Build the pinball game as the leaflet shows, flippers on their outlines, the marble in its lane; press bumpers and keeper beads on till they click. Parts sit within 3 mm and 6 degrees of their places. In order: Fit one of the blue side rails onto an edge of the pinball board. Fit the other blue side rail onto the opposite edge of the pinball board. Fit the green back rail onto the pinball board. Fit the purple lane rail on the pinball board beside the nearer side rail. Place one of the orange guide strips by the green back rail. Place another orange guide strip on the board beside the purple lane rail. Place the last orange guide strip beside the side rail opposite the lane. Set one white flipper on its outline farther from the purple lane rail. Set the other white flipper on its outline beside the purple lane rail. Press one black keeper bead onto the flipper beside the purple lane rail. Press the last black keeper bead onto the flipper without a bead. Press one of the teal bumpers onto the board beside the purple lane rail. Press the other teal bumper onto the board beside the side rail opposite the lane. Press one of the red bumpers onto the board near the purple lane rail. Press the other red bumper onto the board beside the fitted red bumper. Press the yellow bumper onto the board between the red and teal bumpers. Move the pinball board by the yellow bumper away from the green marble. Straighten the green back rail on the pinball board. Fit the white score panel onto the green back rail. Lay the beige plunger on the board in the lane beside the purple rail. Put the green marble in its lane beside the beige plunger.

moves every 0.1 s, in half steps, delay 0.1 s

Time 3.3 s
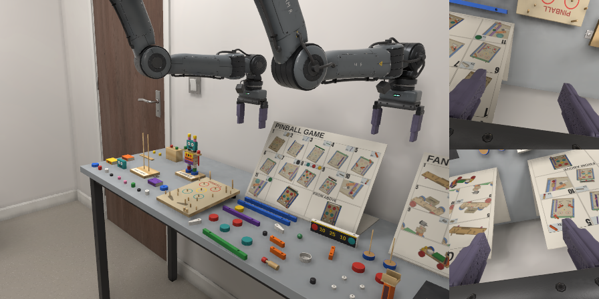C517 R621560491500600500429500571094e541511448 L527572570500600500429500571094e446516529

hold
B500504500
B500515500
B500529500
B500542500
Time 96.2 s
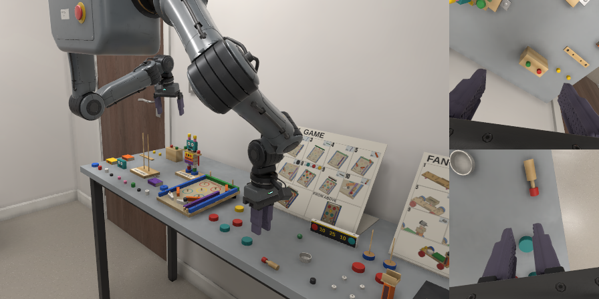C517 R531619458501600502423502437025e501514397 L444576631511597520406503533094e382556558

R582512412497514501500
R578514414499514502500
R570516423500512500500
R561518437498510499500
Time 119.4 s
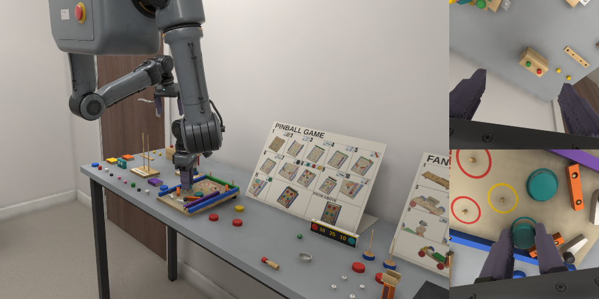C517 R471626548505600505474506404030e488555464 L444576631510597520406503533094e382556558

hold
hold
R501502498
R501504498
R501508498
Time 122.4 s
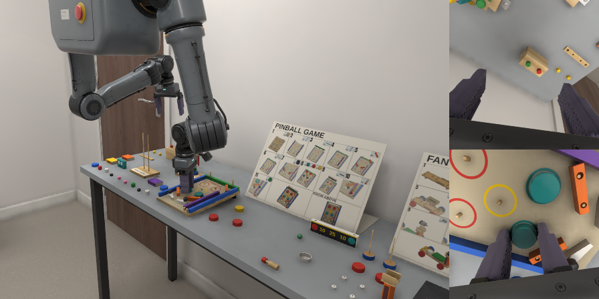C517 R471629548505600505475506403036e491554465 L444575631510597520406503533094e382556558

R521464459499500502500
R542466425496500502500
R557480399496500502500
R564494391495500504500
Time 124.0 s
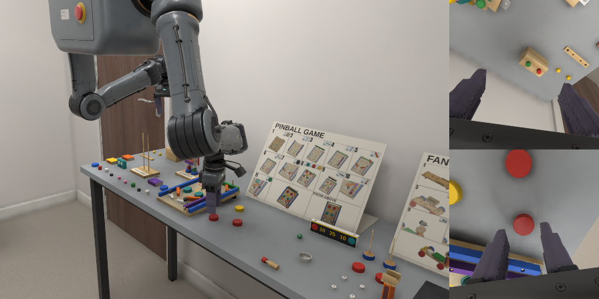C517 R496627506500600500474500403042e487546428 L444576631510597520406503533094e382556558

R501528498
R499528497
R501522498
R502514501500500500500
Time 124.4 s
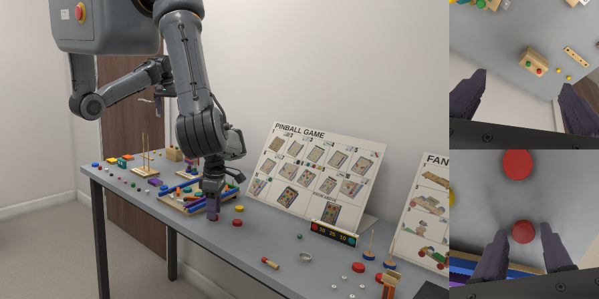C517 R496633506500600500474500403042e491545427 L444576631510597520406503533094e382556558

hold
hold
R498500499500500500460
R498500499500500500460
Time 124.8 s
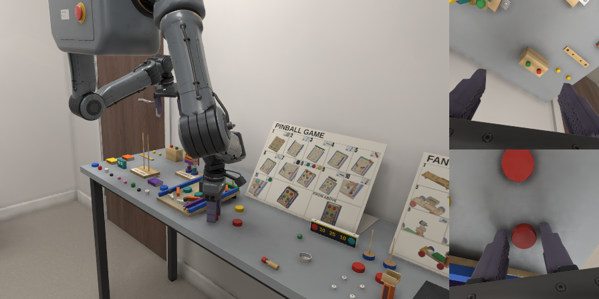C517 R496635506500600500474500403042e492545428 L444576631510597520406503533094e382556558

R500500500500500500460
hold
hold
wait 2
R500500500500500500462
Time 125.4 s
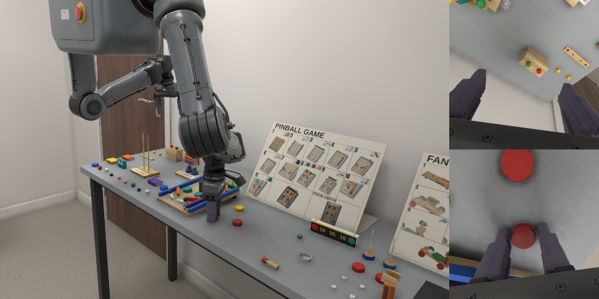C517 R496635506500600500474500403031e492545428 L444576631510597520406503533094e382556558

hold
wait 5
R500482500
R498462506
R499444532e444528533
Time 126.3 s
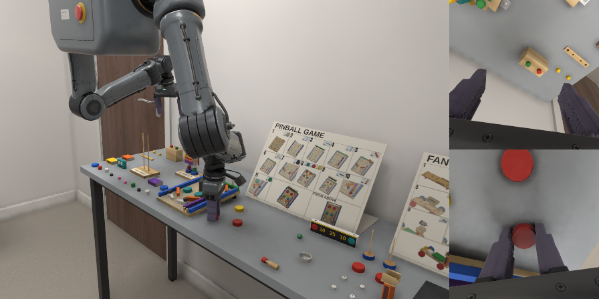C517 R496633506500600500474500403030e491545427 L444576631510597520406503533094e382556558

R500436564501500498500e410548578
R500450597502500497500e404548607
R501470619503500495500e441534609
R499486625503500495500
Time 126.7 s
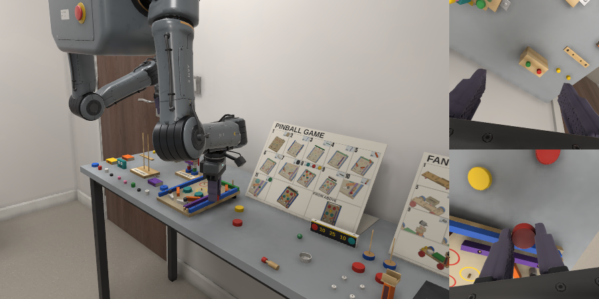C517 R496621519501600502474502403030e475553442 L444576631510597520406503533094e382556558

R501496621503500495500
R503508604505500496500
R499518580
R500520545503500499500
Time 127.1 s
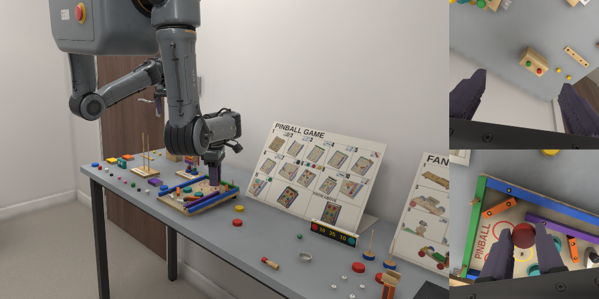C517 R496620545505600504474505403030e482556461 L445575632510597520406503533094e382556558

R500518519
R500514504
R502508501
hold
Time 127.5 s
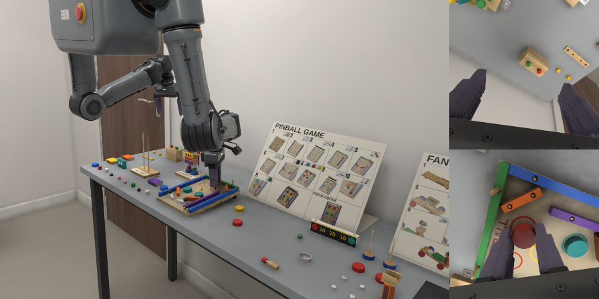C517 R496624551505600505474506404030e489554466 L444576631510597520406503533094e382556558

hold
hold
R498500499
R498504499
R500506500
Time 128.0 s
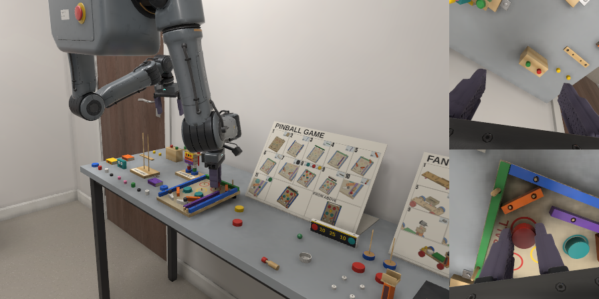C517 R496625551505600505474506404030e489554466 L444576631510597520406503533094e382556558

R501508503
R499510502
R500510500
R500510500
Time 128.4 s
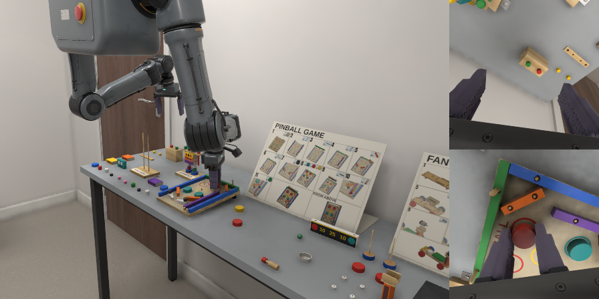C517 R496626551505600505474506404030e491554466 L444576631510597520406503533094e382556558

R500512500
R500510500
R500514500
R500516500
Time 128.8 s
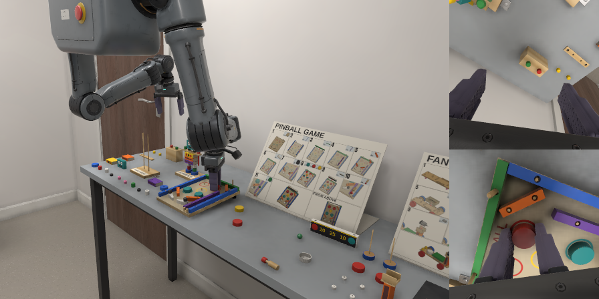C517 R496628551505600505475506404030e492554466 L444576631511597520406503533094e382556558

R500516500
hold
R500512500
R500506500
R500504500
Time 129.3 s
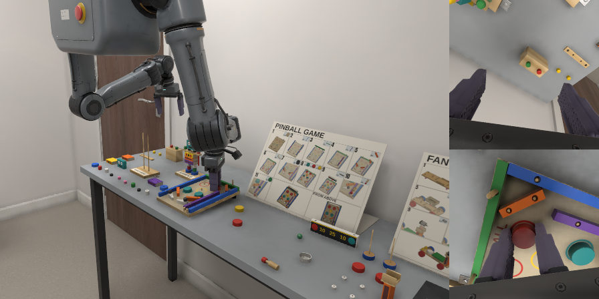C517 R496628551505600505474506404030e492554466 L444576631510597520406503533094e382556558

hold
hold
R500500500
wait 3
R500500500500500500510
R500500500500500500506
hold
hold
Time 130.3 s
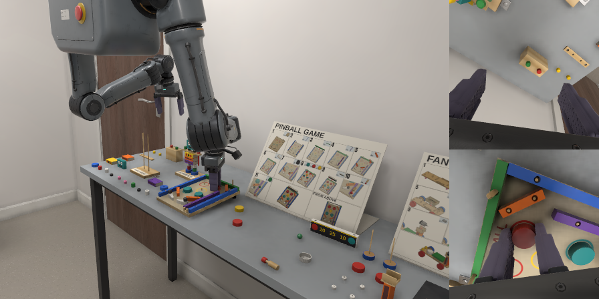C517 R496628551505600505474506404030e492554466 L444575631510597520406503533094e382556558

hold
hold
R500496500
R498486499
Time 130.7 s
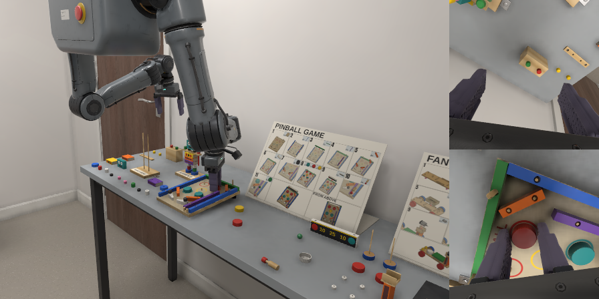C517 R496628551505600505474506404036e492554466 L444576631510597520406503533094e382556558

R501474491
R510464461499500502500
R520464430498500503506
R532478404496500502500
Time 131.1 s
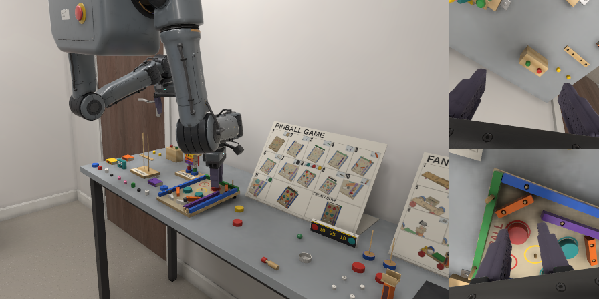C517 R498621546504600505474506404036e486555463 L444575632511597520406503533094e382556558

R538490391e432500438
R541498386496500502500e428496438
R539506385495500504500e435492449
R537512393496500502500e454488452
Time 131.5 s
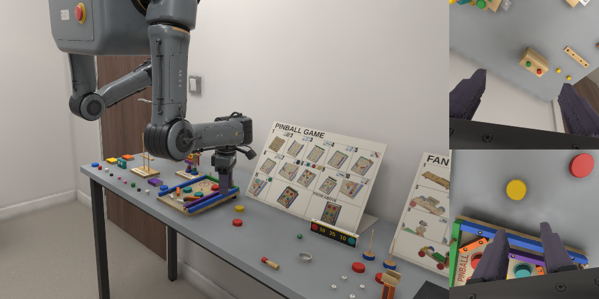C517 R506619522502600503474503403042e470555451 L444575631511597520406504533094e382556558

R536516402496500500500e479488451
R530522419497500501500e506488449
R523526441497500501500e525486449
R514524466e528486459
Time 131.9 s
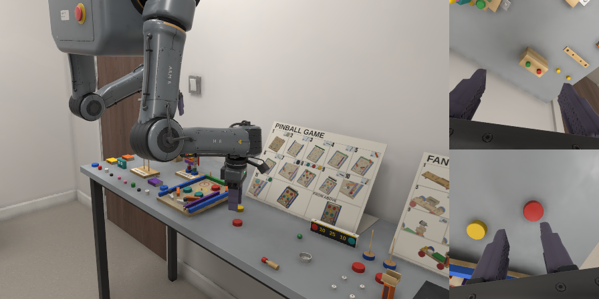C517 R513624502500600501474501403042e465553440 L444576631511597520406503533094e382556558

R505520484
hold
hold
R499500502
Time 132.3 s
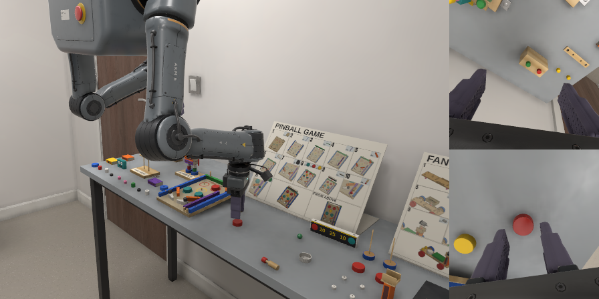C517 R515627498501600500474500403042e470551433 L444576631510597520406503533094e382556558

hold
R500504500
R502512501
R502522501
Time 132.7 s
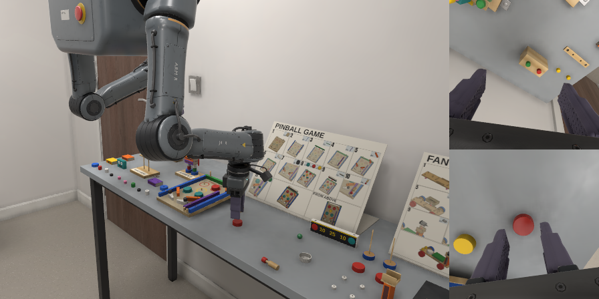C517 R514628498501600500474500403042e470550433 L444576631510597520406503533094e382556558

R503528499
R501528498
R501522498
R500512500
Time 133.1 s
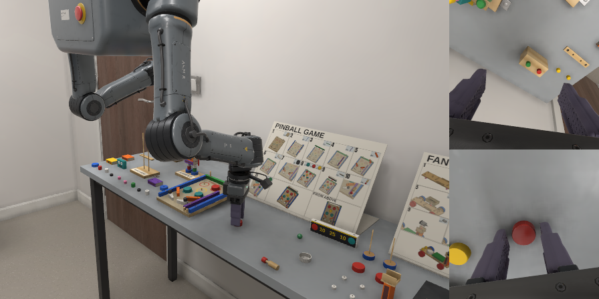C517 R515634498501600500474500403042e476549430 L444576631510597520406503533094e382556558

R500506500502500501500
R500502500
hold
R500498500500500500460
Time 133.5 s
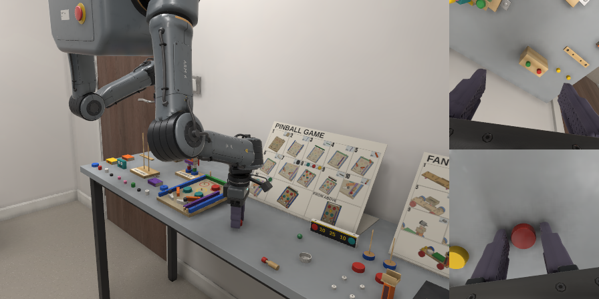C517 R515635498500600500474500403042e477549429 L444576631510597520406503533094e382556558

R500500500500500500460
R500500500500500500460
hold
R500500500500500500470
hold
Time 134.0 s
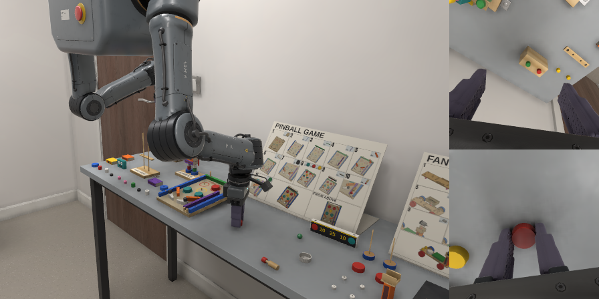C517 R515635498500600500474500403030e477549429 L444576631510597520406503533094e382556558

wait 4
R500484500
R498468506
R484458533
R470454562
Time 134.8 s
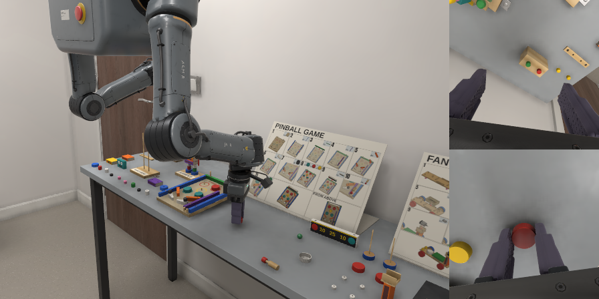C517 R515631499500600501474501403030e475549430 L444576631510597520406503533094e382556558

R459462588501500498500
R452476602502500497500
R452484607
R451488608503500499500
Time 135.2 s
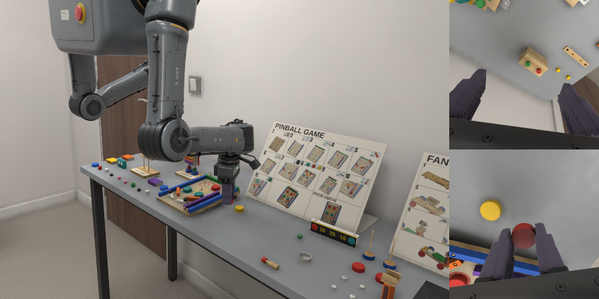C517 R506623516502600501474502403030e470554443 L444576631510597520406503533094e382556558

R448492609504500498500
R450496606504500498500
R454500603504500498500
R453502601
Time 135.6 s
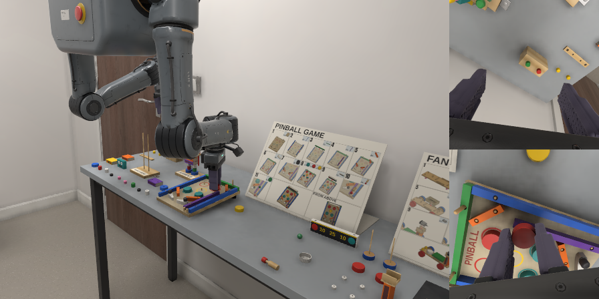C517 R495621540503600503474504403030e477556457 L444576631510597520406503533094e382556558

R461506584503500499500
R468508565503500499500
R484510537
R492510516
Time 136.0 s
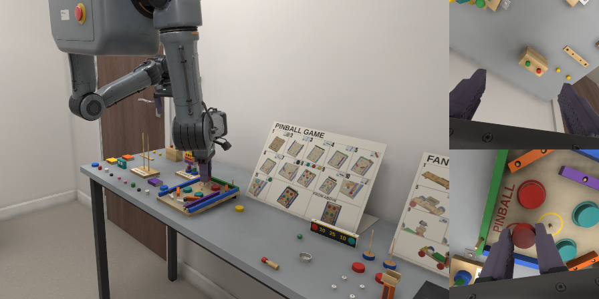C517 R486623559505600504474505404030e483555472 L444576631510597520406503533094e382556558

R497510505
hold
R501502503
hold
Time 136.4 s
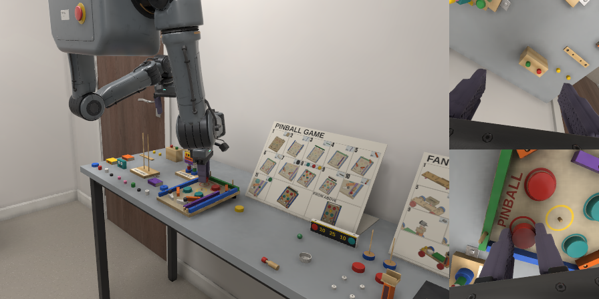C517 R485624562504600505474506404030e484555474 L444576631510597520406503533094e382556558

R500500500
hold
hold
R500502500501500498500
R500506500
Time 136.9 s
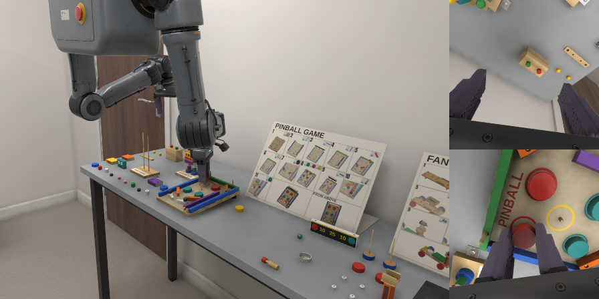C517 R485625562505600505474506404030e484555474 L444576631510597520406503533094e382556558

R500510500
R500510500
R502510501
R500510500
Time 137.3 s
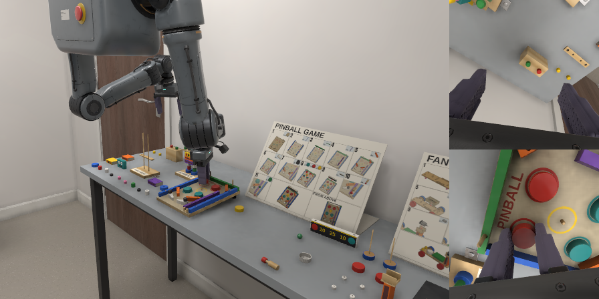C517 R485626562505600505474506404030e486555474 L444576631510597520406503533094e382556558

R500510500
R500510500
R501512498
R501516498
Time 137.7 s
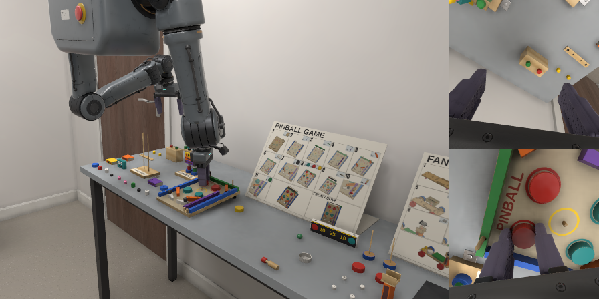C517 R485628562505600505474506404030e487554475 L444576631510597520406503533094e382556558

hold
hold
R501510498
R501506498
R501502498
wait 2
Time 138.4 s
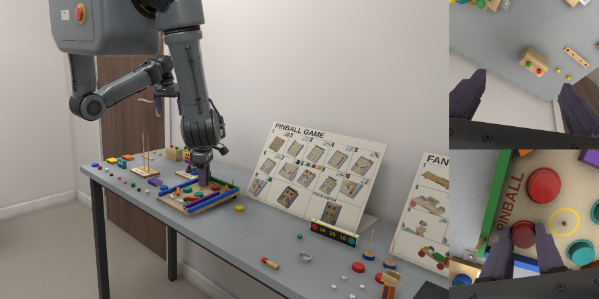C517 R485628562505600505474507404030e487554474 L444576631510597520406503533094e382556558

R501502498500500500510
R501502498500500500506
hold
hold
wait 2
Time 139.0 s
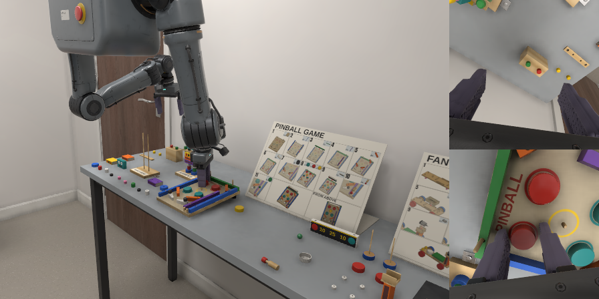C517 R486628562505600505474507404040e487554474 L444576631510597520406503533094e382556558

R499492502
R497476501
R508464484499500502506
R535462451
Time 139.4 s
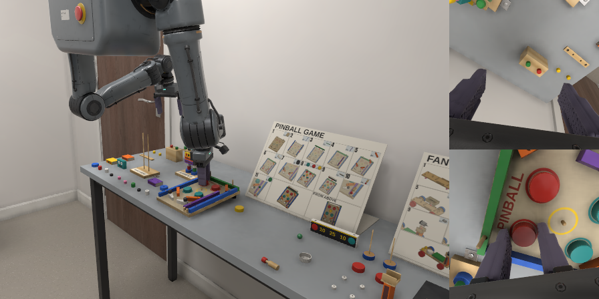C517 R485626562505600505474507404036e486555474 L444575631510597520406503533094e382556558

R561470422496500502500
R577484404495500504500
R581496402495500504500
R582508400
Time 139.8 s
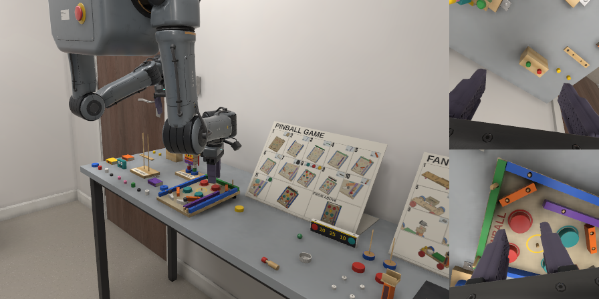C517 R497619547503600504474504403042e477556463 L444576631511597520406504533094e382556558

R576516409496500502500
R565524423496500502500e494498475
R546528446496500502500e512496474
R525528468e525496476
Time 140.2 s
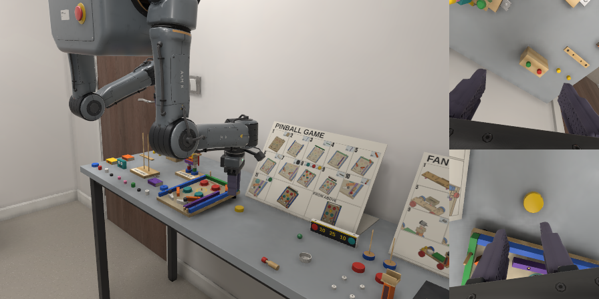C517 R514622527500600501474501403042e472556456 L445576631511597520406504533094e382556558

R513522487
R505510496
hold
hold
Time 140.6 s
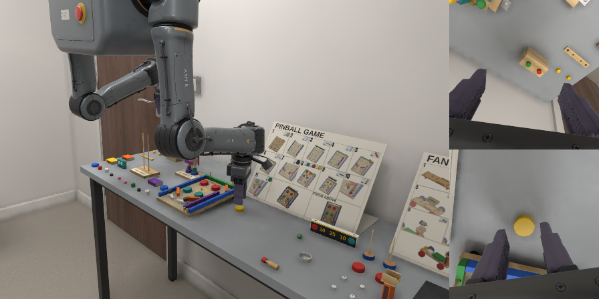C517 R517627523500600500474500403042e476555453 L444576631510597520406503533094e382556558

hold
R500512500
R498524499
R501528498
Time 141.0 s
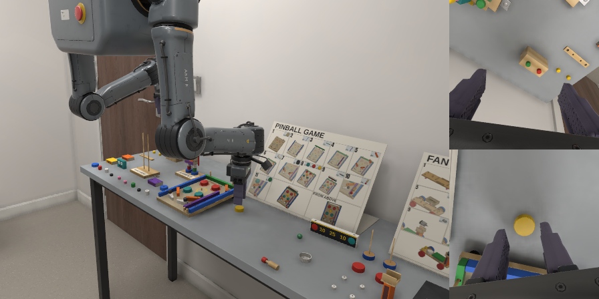C517 R517628523500600500474500403042e477555452 L444576631510597520406503533094e382556558

R501528498
R500522500
R500514500
R500506500
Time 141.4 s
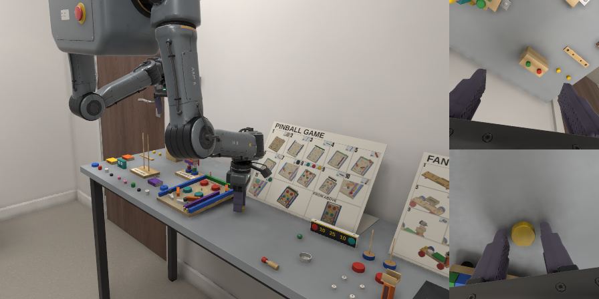C517 R517634523500600500474500403042e483554449 L444576631510597520406503533094e382556558

hold
hold
R500500500500500500460
R500500500500500500460
R500500500500500500460
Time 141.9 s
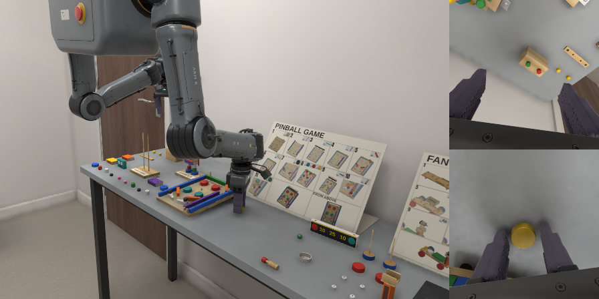C517 R517635523500600500474500403042e484554449 L444576631510597520406503533094e382556558

R500500500500500500464
hold
hold
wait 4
R499482502
